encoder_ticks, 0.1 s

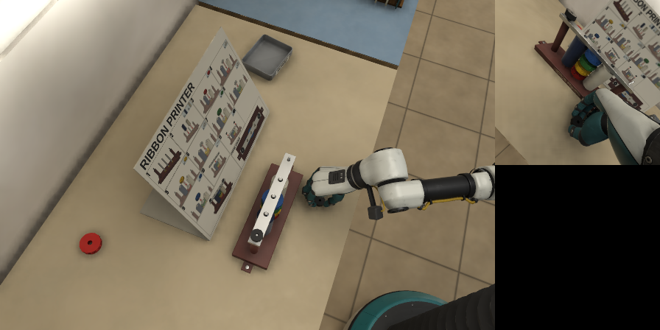R joints -5 28 98 15 -56 21, 428 -405 15, 0 0 -100, 97 -23 0, 18, tips 16 31 124, 21 63 125, 4 65 126, -12 59 122, -28 61 109. Torso joints 436. Base. Camera 698 -6 977, -9 -47 -88, -99 10 5
1993,2366,3158,2223,1406,2282,18,16,31,124,21,63,125,4,65,126,-12,59,122,-28,61,109,436,0,0,2048

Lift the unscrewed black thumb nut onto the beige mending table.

1995,2365,3156,2223,1406,2281,4,17,31,124,21,64,125,3,65,126,-12,59,122,-28,61,109,436,0,0,2048
